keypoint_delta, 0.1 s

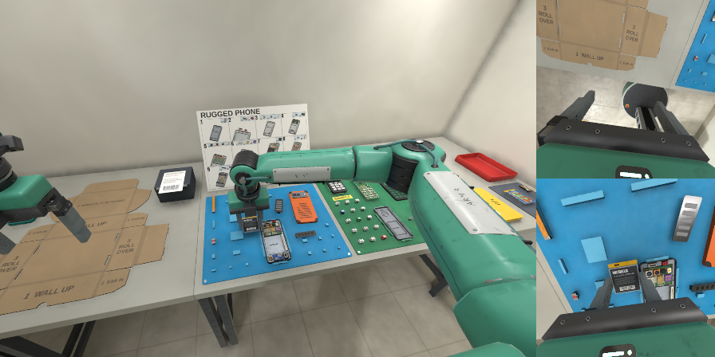R -54 517 427, 0 100 1, 98 0 20, 49. L -389 315 221, 0 100 0, 98 0 19, 110. Base. Camera 551, 0 63 78, 100 0 0

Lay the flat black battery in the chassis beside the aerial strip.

R540501467505500501495499499 L500500500500500500500500500 B500500500
